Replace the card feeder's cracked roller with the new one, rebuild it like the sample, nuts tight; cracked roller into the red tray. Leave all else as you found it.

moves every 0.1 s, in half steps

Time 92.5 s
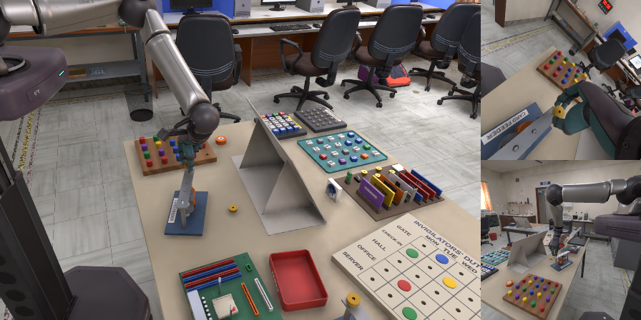C534 R464650464500600500457500590019t515528624i524561626m506563625r489543556l478542551e432546491

R468482546502568501500e470454534
R455490562502590501500
R450508571503604499500
R453528568501608498500e452454542
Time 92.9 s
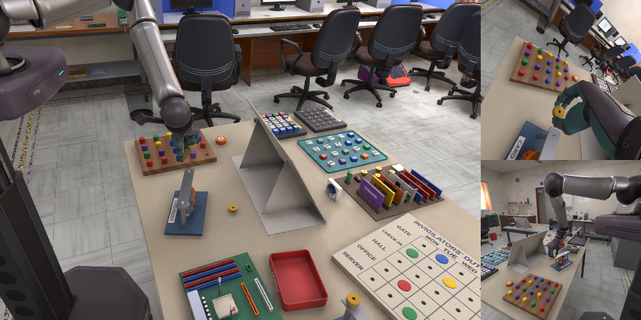C534 R458650475501600501509499600019t515528624i524561626m506563625r489543556l478542551e426537497

R461552554500610500500e459480536
R471572538500610500500e465508532
R479584522498610499500e468528528
R484590513499608497500e468542528
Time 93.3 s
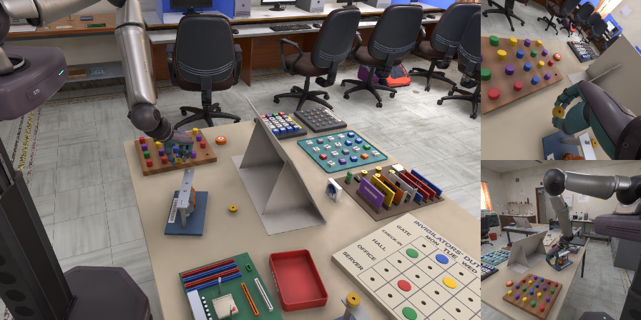C534 R453662482500600500567500574019t515528624i524561626m506563625r489543556l478542551e420536502

R489594507499592497500
R492592503499572497500
R496580499500544500500
R498560499e487556506
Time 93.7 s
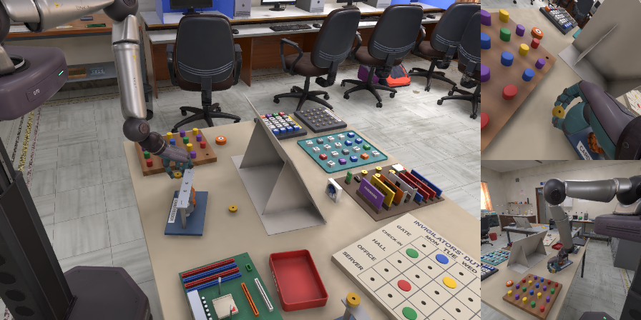C534 R452677483500600499591500542019t515528624i524561626m506563625r489543556l478542551e417546505

R499538497e490542503
R498522499e490526505
Re498512499
hold
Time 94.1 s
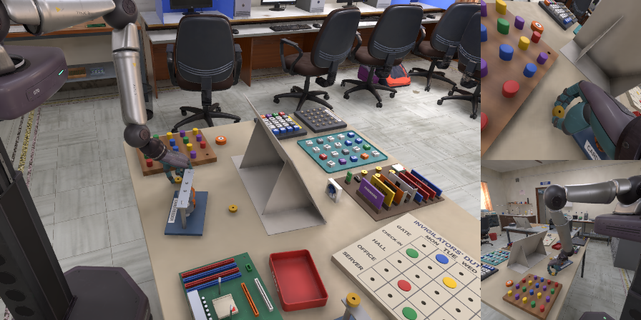C534 R452681483500600499591500541019t515528624i524561626m506563625r489543556l478542551e416551505

hold
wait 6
Rt501507499i499496499m500497499
R500496500t500501500i500499500m500499500
Rt500498500i500502500m500502500
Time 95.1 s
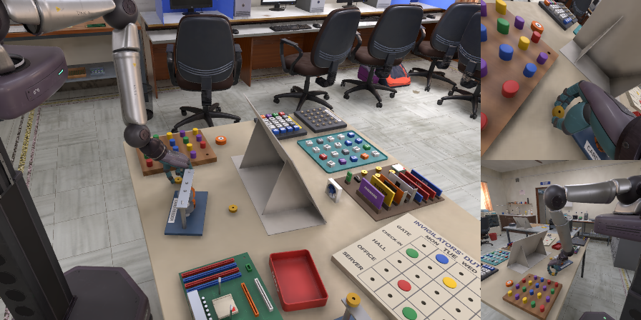C534 R452681483501600499591500541021t515527625i524562626m506563625r489543556l478542551e416551505

R499494497t500496500i500504500m500504500
R499486497t500490500i500514500m500511500r500499502l500499501
R499472497t500489500i500515500m500512500r501496503l501498505
R498452499t500494500i500510500r500499505l500499503
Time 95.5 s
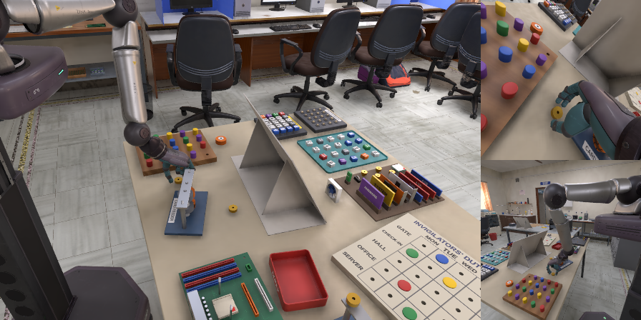C534 R452679483501600499591500541040t515518625i524574626m506573625r490542558l478541553e416549505

R499432497r500499503l501499505
R500414496501504498500r500501505l501499504
R502402490501510498500t500501500
R504396478501516498500l500499502e488400498
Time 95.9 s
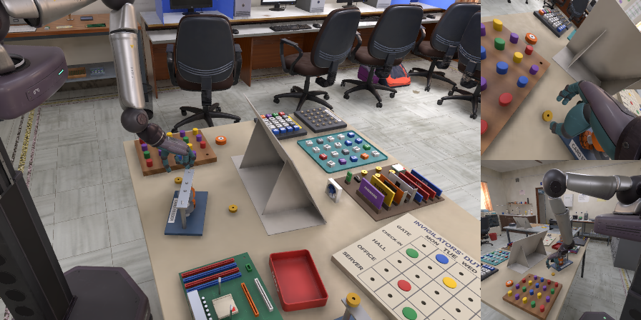C534 R453666482501600499592499539045t515516625i524577626m506577625r490541563l479539558e416536506

R510394463501522498500r500500502l500500501
R519406439501524498500
R527422418501526498500
R534450398501526498500r500499501
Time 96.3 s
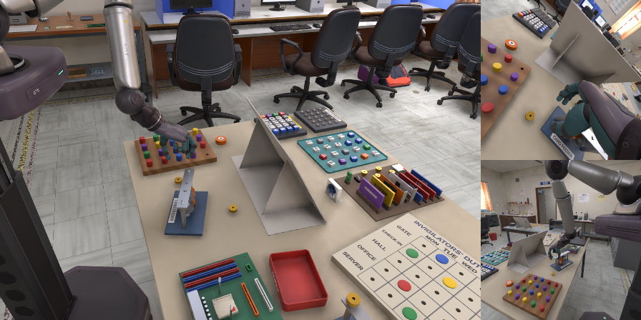C534 R456650474502600500596498526045t515517625i524577626m506577625r490541565l478539559e417521502

R538474388503528499500e559488445
R539492384503528499500e564508443
R536504388501526498500e561520446
R529518406501522498500e554532454
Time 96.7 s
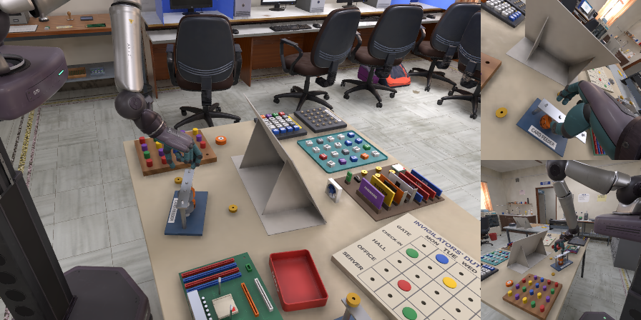C534 R462647455503600500599497510045t515517625i524577626m506577625r490540566l478539559e427520492

R521532433501518498500
R512534464500514500500
R504526484
R498512495500504500500
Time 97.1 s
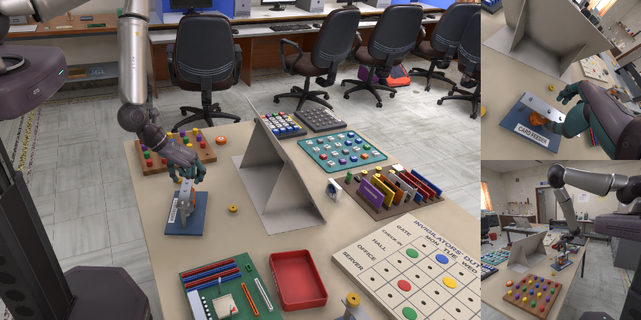C534 R465652446503600500600497501045t515517625i524577626m506577625r490540566l478539559e433526488

R497504497
hold
hold
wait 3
R498510499t500505500i500494500m501495500
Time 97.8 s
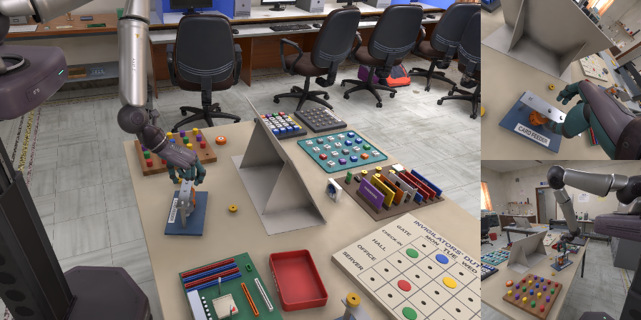C534 R465653446503600500600497501045t515517625i524577626m506577625r490540566l478539559e433527487

R498522499
R498526499t500505500i500493500m500495500
R501522498t500505500i500493500m500495500
R499514497t500504500i500493500m500495500
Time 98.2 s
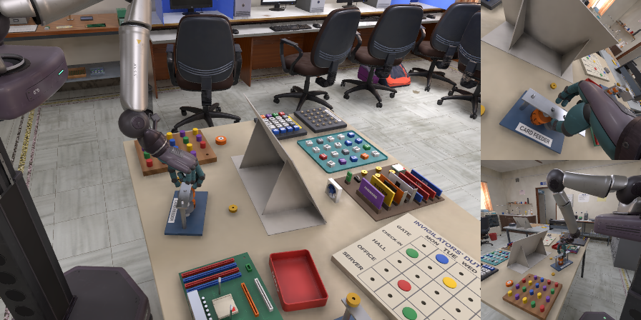C534 R465656446503600500600497501032t515523625i524569626m506571625r490540566l478539559e434531487

Rt500505500i500493500m500495500
Rt500500499i500498499m500495500
Rm500495500
Rt500503500i499496499m500500499
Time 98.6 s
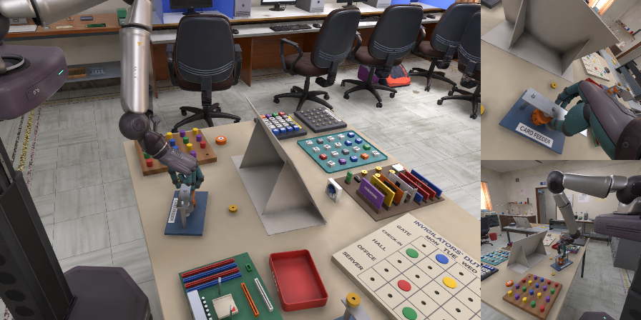C534 R465657446503600500600497501028t515523624i524566626m506566626r490540566l478539559e434532487

Rt501511499i499493499m500498499r500500499
Rt502518496i499490498m500495498r500500497l501500497
Rt502522494i498488497m499492497
Rr500500497
